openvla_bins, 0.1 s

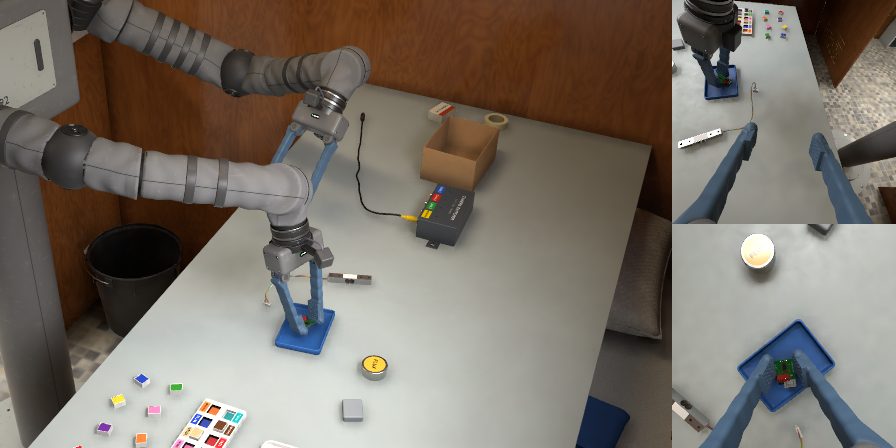R -50 167 1632, 14 89 43, -69 40 -60, 23. L -90 -70 1771, -43 90 -8, -82 -36 44, 70. Camera 1113, 4 -81 -58

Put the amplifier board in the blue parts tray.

128 128 128 128 128 128 79 128 128 128 128 128 128 145
